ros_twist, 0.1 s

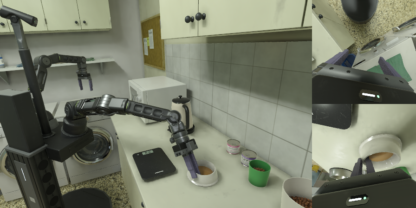R -31 -951 40, -35 -48 -80, 91 -39 -17, 15. L 549 197 215, 0 0 -100, 0 100 0, 110. Camera -685 -1096 592, 85 41 -32, 41 -91 -6

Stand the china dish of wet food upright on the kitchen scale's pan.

right_twist: {linear: {x: 0.000, y: -0.001, z: 0.091}, angular: {x: 0.00, y: 0.00, z: 0.00}}
right_gripper: {position: 0.008}
left_twist: {linear: {x: 0.000, y: 0.000, z: 0.000}, angular: {x: 0.00, y: 0.00, z: 0.00}}
left_gripper: {position: 0.110}
